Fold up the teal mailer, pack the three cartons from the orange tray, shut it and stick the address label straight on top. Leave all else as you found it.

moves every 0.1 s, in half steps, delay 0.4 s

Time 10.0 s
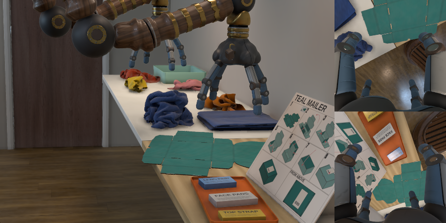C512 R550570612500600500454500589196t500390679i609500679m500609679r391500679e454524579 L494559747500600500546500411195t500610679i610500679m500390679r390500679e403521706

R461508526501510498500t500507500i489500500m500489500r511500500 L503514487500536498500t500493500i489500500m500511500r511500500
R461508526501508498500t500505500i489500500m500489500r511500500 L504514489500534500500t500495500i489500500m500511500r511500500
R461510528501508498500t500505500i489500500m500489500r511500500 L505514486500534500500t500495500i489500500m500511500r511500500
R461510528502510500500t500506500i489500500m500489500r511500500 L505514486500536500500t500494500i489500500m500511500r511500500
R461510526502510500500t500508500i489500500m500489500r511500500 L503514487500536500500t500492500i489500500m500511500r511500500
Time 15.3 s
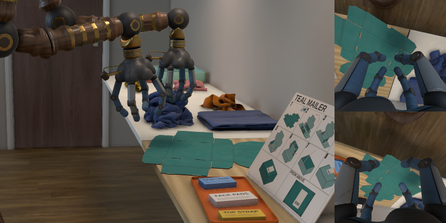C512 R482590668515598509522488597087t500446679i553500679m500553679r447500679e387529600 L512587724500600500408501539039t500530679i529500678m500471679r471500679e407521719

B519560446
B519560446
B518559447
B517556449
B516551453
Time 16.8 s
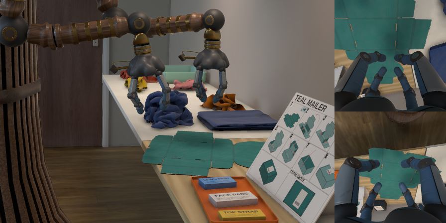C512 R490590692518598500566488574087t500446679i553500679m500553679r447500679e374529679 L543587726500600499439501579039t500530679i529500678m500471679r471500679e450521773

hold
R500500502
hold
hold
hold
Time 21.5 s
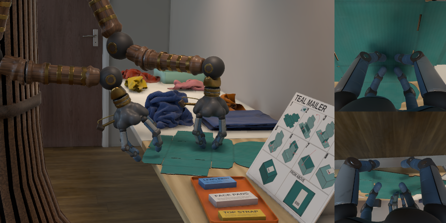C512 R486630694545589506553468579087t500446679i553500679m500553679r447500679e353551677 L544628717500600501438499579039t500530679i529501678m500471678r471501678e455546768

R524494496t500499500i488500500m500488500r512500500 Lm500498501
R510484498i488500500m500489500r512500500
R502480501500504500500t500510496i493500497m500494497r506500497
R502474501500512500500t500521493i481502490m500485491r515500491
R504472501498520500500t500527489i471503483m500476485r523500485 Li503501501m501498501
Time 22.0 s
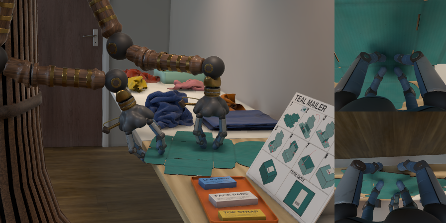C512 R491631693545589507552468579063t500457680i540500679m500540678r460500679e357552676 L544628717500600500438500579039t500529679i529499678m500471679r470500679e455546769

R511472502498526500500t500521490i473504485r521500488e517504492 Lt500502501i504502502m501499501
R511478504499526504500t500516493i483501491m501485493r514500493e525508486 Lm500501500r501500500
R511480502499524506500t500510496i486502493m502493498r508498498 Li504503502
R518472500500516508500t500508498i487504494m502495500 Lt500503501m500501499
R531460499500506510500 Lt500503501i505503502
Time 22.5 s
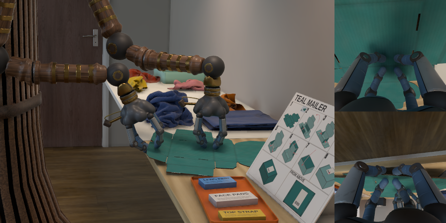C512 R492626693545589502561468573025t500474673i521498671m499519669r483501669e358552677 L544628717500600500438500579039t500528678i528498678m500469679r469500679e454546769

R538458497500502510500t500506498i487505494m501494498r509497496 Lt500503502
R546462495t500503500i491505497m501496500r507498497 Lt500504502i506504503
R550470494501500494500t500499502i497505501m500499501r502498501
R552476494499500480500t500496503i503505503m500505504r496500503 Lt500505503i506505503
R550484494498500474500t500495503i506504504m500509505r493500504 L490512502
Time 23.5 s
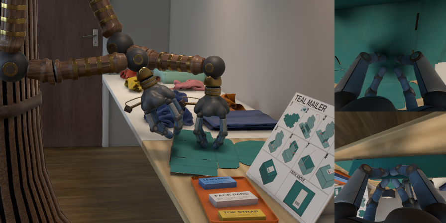C512 R511613691549587495569465563019t500480675i519494674m500518673r482501674e374556673 L544628717500600500438500579038t500528678i529501678m500470679r470500679e455546769

Ri510506504 Li505501502
Ri509505503
R498498500i507504503 L498498500i505500502
hold
Li503499502
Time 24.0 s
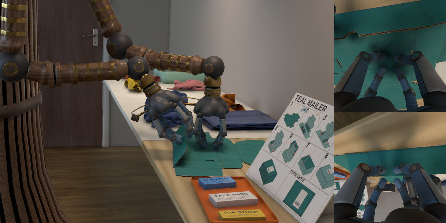C512 R518616690558581494565458564039t500471679i528499678m500529679r471500679e375557673 L544628717500600500438500579039t500529679i530502679m500470679r471500679e454546769

Ri503501502 Lt500500499i500499501
Li500498500
Ri502500501 Lt500498499i499498500
R497498503i502500501 L495508503t500497499i499498499
R495496503500502500500i501499501 L491512506
R500508502 L491512506i499498500
R508524500 Li499499500
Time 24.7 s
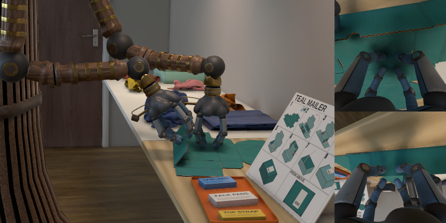C512 R518615690559581494565458564040t500471679i532502680m500530679r470500679e375557673 L544628717500600500438500579043t500533680i532502680m500470679r471500679e454546769

R512534499i501500500 L497512503i499500500
R510536498 L497512503i499501500
R505536497i503498501 Li498501500r499501500
R505538495i505496503r503497499
R505534495t500499500i507495504r505495498
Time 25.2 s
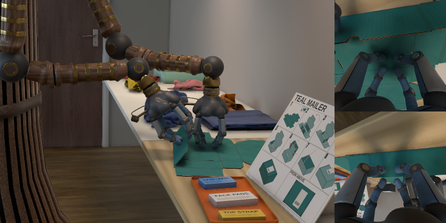C512 R518617691558581493565458563040t500471679i530501679m500530679r470500679e376557673 L543628717500600499438501579039t500529679i531499679m500470679r471499679e454546769

R505528497t500497501i508494505
R501506498i509493506m502497500r506493498 Lt500502501i499503501r499502501
R495482497499502502500t500496502i510492507r507492498
R483466498498502511500t500499501i510492506m502498500r508492497
R467464501501502522500i509492505
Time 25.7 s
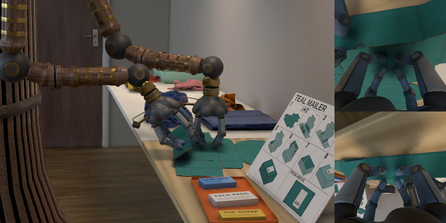C512 R519621691559580494564457564040t500473678i526506676m499532679r466505680e377557672 L543628717500600499438501579039t500529678i530498678m500470679r470499678e454546769

R456474504503502530500i502497501m500501500r505495498 Lt500501501
R448490506502500536500t500501499i496502498r502498499 Lr498500501
R444512507503500538500i494504497r502499500
R447530508505500540500i495504497r503499500
R463538509505500540500
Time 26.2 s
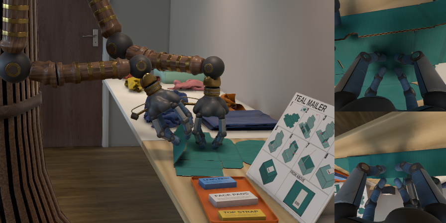C512 R516615691552585494568463563040t500469679i535497682m501529679r472498678e377557672 L544628717500600500438500579040t500530679i530500679m500471678r471501678e454546769

R492522502504500534500r502499500 Lr497500501
R502504500504500524500r499502500
Rr497502501
Rr497502501
R496498501 Lt500502501
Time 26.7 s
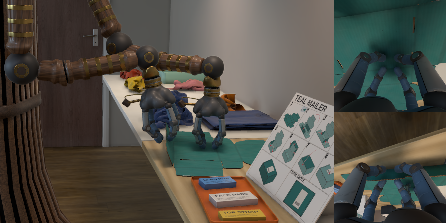C512 R502618692522597497577485562041t500470679i530500679m500531679r473498678e386558670 L543628717500600500438500579039t500529679i530500679m500471678r471501679e454546769

Lr497499501
Li500502500r497499501
Lr497499502
R500500502
Lt500502502
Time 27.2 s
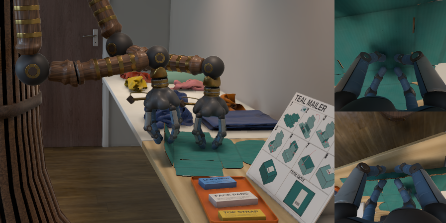C512 R502618692512599498578491562041t500471678i530500679m500530679r471500679e393558668 L543628717500600500438500579039t500529679i530500679m500471678r470501679e454546769

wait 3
R509490496500486490500
R521482491499476480500 Lt500504502
R530480489500484473500 Li501500501
R536484487499494469500 Lr496500502
R540490485499500469500 Lt500504501
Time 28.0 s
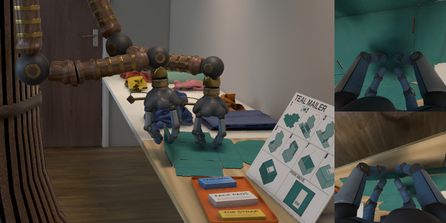C512 R502618693512599498578492562041t500471678i530500679m500530679r470500679e393558668 L543628717500600500438500579038t500529679i529501679m500471678r471500679e454546769

R538498487499500471500 Lt500505501i501499501
R535506490501500471500
R533512490499500471500i498500499
R527516494500500475500 Li502498501
R522518499499500480500i496501499
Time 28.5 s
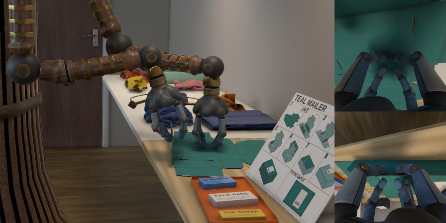C512 R512614689535594500566475571041t500470679i530500679m500530679r470500679e385558670 L543628717500600500438500579039t500529679i529501679m500471678r471500679e454546769

R520522499499502486500i496501499
R518526500500502492500i496501499 Li502497501r495499502
R520526499
R522534499i497502500
R522536499t500499502 Lt500503502
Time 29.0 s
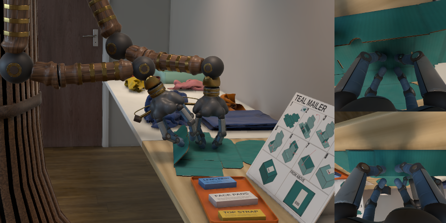C512 R521617687556583500558461571041t500470679i532499679m500530679r470500679e379557671 L544628717500600500438500579040t500530679i529501679m500471678r471500679e454546769

R523540501t500497503
R523540503t500495504i503499503 Lr496502501
R523534503t500493505i505497504 Lt500502501i503500501r497502501
R517514504t500491506i506496505
R511494504502500500500t500490507i507496506 Li503501501r498502501
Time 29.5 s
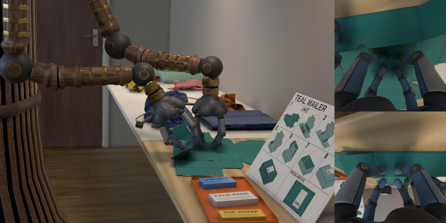C512 R522620687557582499558460571037t500474676i525502676m500530679r470500679e380557671 L543628717501600500438501579040t500531679i529499679m500471678r469499679e454546769

R497480505502498508500t500491506i508497505
R480470503502498516500t500492504i507499504 Lr498502501
R464476502502500526500i505500502
R456484504499500533500t500501499
R449504504500500535500t500505497i502501500 Lt500500501i500499500r497500501
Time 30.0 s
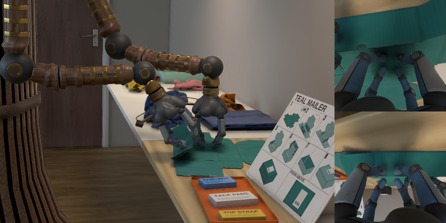C512 R522619687556583499559461571039t500472678i526499678m500530679r470500679e381557671 L543628717500600500438500579040t500531679i530499679m500471678r469500679e454546769

R451520503500500537500t500505497
R470520503500500537500i498501499
R492510502499498533500i497501498 Lt500501500
R500502500499498523500i497501498 Lt500501500i499500500
Lr498500501
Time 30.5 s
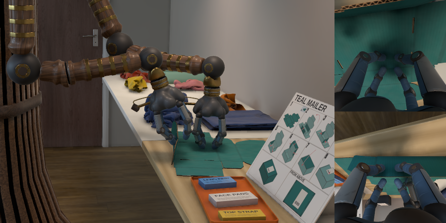C512 R513615687534594500567476570044t500467681i533498681m500530679r470500679e386558669 L544628717499600500438499579041t500531679i531500679m500471678r470501679e454546769

Li499500500
Lt500499500
Li498500500r499499501
hold
R498492499500500492500
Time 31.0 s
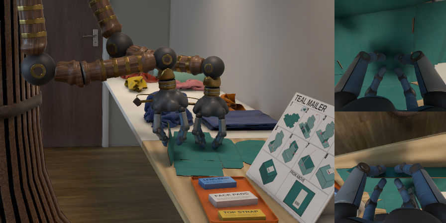C512 R509618687512599500570491571042t500470679i530500679m500530679r470500679e398558666 L543628717500600500438499579041t500531679i531500679m500471678r470501679e454546769

R497476497501500477500
R504470493501500467500
R522476491500500463500 Li498500501
R535490492500500463500t500501500i499500500
R537500491500502465500 Lt500499501
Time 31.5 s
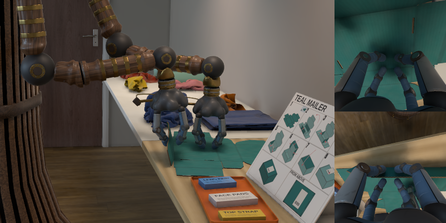C512 R509618687515599500570490571042t500470679i530500679m500530679r470500679e397558667 L543628717500600500438500579040t500530679i530500679m500471678r470501679e454546769

R535508492501502469500e465496516 Lr500499501
R530516497500500473500
R529520499499500480500i497501499 Li499501500
R525522502499500486500 Lr500499501
R525524500i497502499 Lt500500499
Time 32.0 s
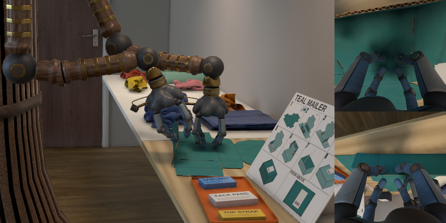C512 R516613685545589500563468571041t500470679i531499680m500530679r470500679e382557670 L543628717500600500438500579040t500530679i530500679m500471678r469501679e454546769

R521528501 Li499501499
R521530501i498502499
R525538500501500498500t500499501 Lr500498500
R527546502i499500501 Li501500500
R530552503t500496503
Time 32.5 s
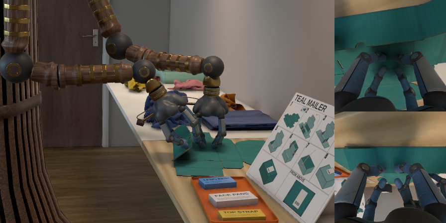C512 R524618685558581500557459571040t500471679i530499679m500530679r470500679e380557672 L543628717500600500438500579039t500529679i529500679m500471678r470500679e454546769

R528552506t500493505i503497504
Rt500491506i505496505
R506504501500500500500t500489507i506495506 L506506501500500500500r502501500
Rt500487508i507494507 Lt500501501i501499501
Rt500488506i509495506 Lr501501500
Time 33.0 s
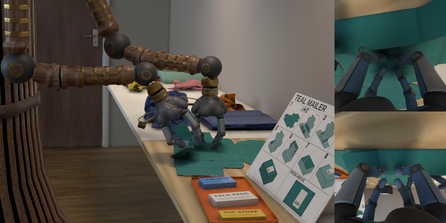C512 R525620684557582499558460571035t500476675i525504675m500530679r470500679e383557671 L543628717502600500438501579039t500529679i529500679m500471678r469498679e454546769

Ri509496505
Rt500489505i510497505 L500506502500500500500
R505514497501500498500i511498505 Li501498501r499500500
R494502499502498501500 L500510500t500502501
R480490503502498508500t500489504i512499504 L498514500
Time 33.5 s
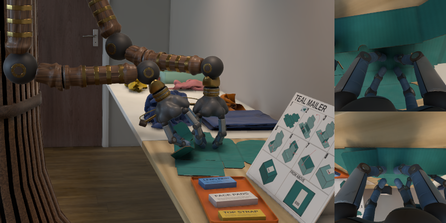C512 R525619685556583499559462571039t500472678i525500678m500530679r470500679e383558671 L544628717501600500438501579039t500529679i530501679m500471678r471499679e454546769

R473490506501500514500i511499503 L499516502r499500500
R473492506502500516500t500499500i507500501
R475494506500500518500t500507497i503501500 Lt500502501i501497501
R471498507499500523500t500509497i500502499 Lr498500501
R461510507499500531500t500507497i498502499 Li501496501
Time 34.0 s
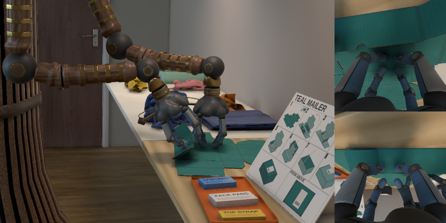C512 R523617685554584500559462571048t500464682i532498681m500530679r470500679e382557671 L544628717500600500438500579039t500529679i529501679m500471678r471500679e454546769

R452522507500500537500i496502498
R468520505500500537500t500502499i494501498 Lm500499501
R492510502500498535500 Li502496501
R500504500499498523500t500500499 Li502496501
Rt500499500i498500499
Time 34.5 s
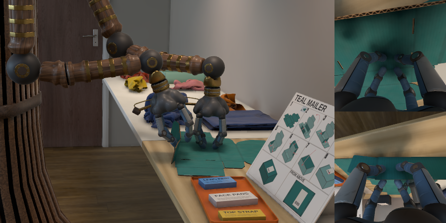C512 R515617686536593500566474571042t500469680i536499681m500530679r470500679e387558670 L544628717500600500438500579039t500529679i529501679m500471678r471500679e455546769

R496498501t500499500 Lt500502501
R498498500500500502500 Lr497500501
Li503497501m499498501
R500498500t500502500i497500500m500496500r503500500 L499514502500498498500i503498502
R501492504499502506500t500505500i495500500m500494500r505500500 L504508501500492498500
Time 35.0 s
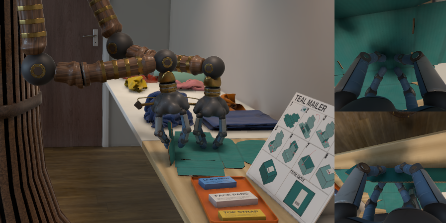C512 R510620687514599500570490571041t500470678i531500679m500530679r470500679e398557666 L544628717500600501438500579039t500530679i529499678m500471678r471500679e454546769

R501484506498502511500i495500500m500494500r505500500 L511500504500484500500
Rt500505500i495500500m500494500r506500500 L507482523498484500500
R500496500t500505500i495500500m500494500r506500500 L494462543496488499500t500499500i502498501r501500500
Rt500499500i499500500m500494500r506500500 L466452555487494497500i499502499m500500499
R494496501500500500500t500498500m500493499r506500499 L441452563479498497500m501501500
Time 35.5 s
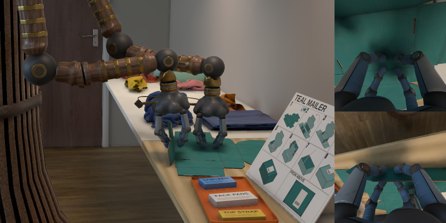C512 R510619687512599500570492571036t500472679i528500679m500528679r472500679e401557666 L544628717500600501436500577040t500531679i530500679m500471679r470500679e455546769

Rm500493499r506500499 L429460564471500499500i498502499
Ri501500500m500494500r506500500 L428466560467500499500t500499499
Ri501500500m500495500r505500500 L429470556465500500500
Rm500494500r505500500 L431468555465502498500
Rm500494500r506500500 L429468556467502498500
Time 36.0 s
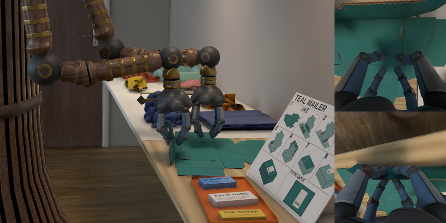C512 R511618688508600500571494571024t500475679i523500679m500519679r481500679e403557665 L540619728501600491429507570041t500530679i531499679m500470679r469500679e442552776

Rm500494499r506500500 L426468554467502499500
Rm499495499r507501499 L423472547465500500500
Rt500504498i493500497m499492495r507501495 L420476535465500500500
Rt500509496i487500494m498486491r513501491 L414486512465502500500
Rt500513494i481500490m498480487r518502487 L411500490465502500500
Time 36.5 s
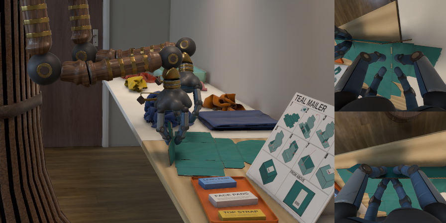C512 R511618688508600500571494570017t500475679i525500679m501511680r488499680e403557665 L520610743503591460430531565039t500529678i530500679m500470679r470500679e415557782

Ri484501492 L426518480471502501500
L448534479480502501500
L474548484490502500500
L500552490
L546534495
